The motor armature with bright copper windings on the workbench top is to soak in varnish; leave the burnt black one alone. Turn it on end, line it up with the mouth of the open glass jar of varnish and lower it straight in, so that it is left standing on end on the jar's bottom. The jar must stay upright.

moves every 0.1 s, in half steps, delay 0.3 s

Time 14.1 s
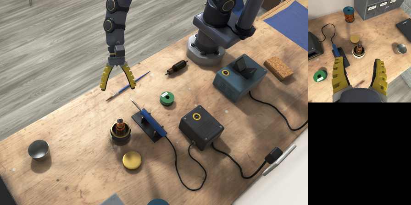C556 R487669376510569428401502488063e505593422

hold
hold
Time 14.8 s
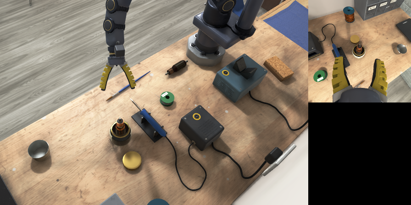C556 R487669376510569428401502488063e505593422

done
